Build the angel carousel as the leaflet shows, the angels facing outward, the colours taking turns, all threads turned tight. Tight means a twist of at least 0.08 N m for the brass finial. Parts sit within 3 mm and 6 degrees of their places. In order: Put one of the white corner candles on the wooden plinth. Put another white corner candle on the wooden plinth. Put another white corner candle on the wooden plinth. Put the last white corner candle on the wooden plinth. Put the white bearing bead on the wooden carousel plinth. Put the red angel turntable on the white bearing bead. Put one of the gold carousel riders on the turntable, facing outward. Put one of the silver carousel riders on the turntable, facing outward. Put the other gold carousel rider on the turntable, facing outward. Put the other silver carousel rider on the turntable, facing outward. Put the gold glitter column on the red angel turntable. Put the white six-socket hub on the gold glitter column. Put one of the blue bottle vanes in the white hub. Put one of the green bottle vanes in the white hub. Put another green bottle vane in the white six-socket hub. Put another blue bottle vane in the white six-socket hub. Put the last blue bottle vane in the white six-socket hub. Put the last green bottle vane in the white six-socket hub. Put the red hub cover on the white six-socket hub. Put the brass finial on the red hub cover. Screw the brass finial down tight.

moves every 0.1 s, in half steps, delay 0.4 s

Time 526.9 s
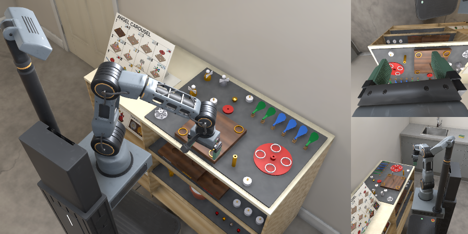C550 R525791456500600500418500557094e446714470

hold
B496500496
B487500485
B473501470
B460502455
R498500495 B449503445
B442503437
B437504432
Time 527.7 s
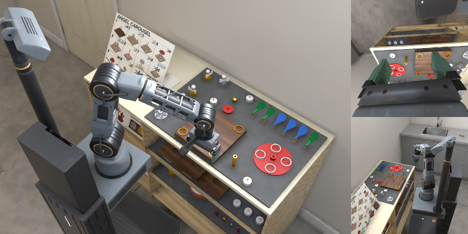C550 R523791451500600500419500559094e445714468

R498498499 B435504429
B436504431
B441503437
B448503445
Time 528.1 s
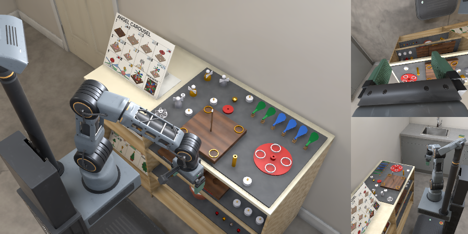C550 R506791418500600500430500572094e433714450

B459502456
B472501470
R504502504 B486501487
B498500493
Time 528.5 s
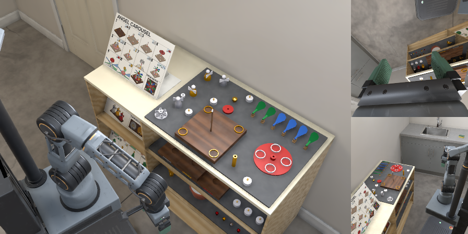C550 R479791383501600500446500584094e414714428

B507500487
R502500502 B514500472
R500500500 B521500457
B527499445
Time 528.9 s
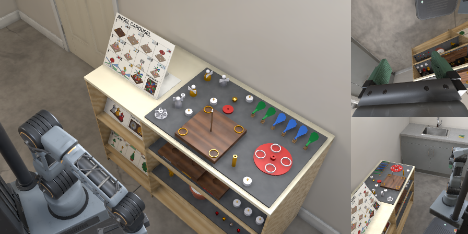C550 R467791372501600500452500588094e403714420

R502500498 B532498435
B535498427
B538497423
R500500500 B540497420
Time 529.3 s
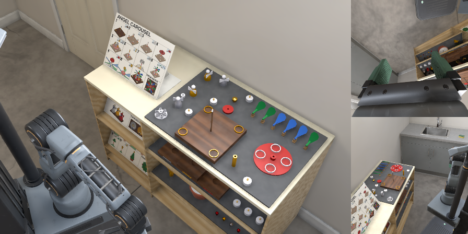C550 R469791368501600500459500591094e407714420

B541497419
B540497421
B539497423
B536497429
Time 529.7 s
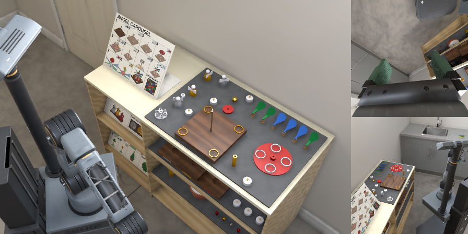C550 R470791356501600500479500598094e420714420

B532498438
B526498449
B520499461
R500500500 B514499473
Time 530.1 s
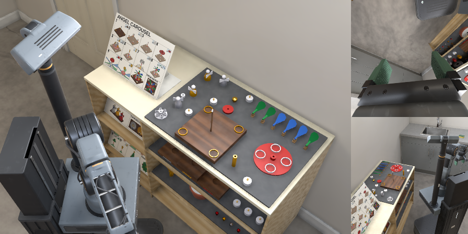C550 R468791343500600500502500600094e434714417

R501500502 B508499487
B504499499
B503500510
B506500521
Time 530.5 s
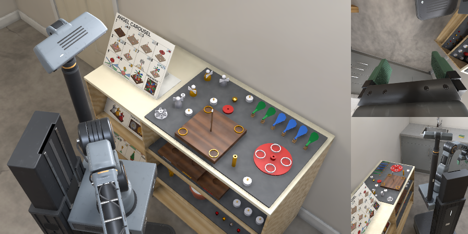C550 R466791336500600500516500599094e443714414

B509500532
R503500500 B512500541
B515500550
B518501558
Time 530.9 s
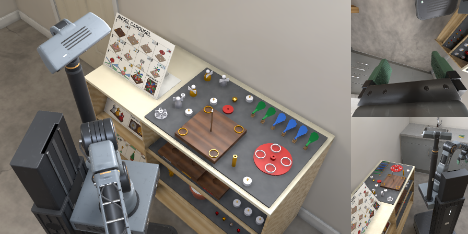C550 R468791336500600500516500599094e446714413

R503500501 B521501567
B522501573
B524501578
B525502582
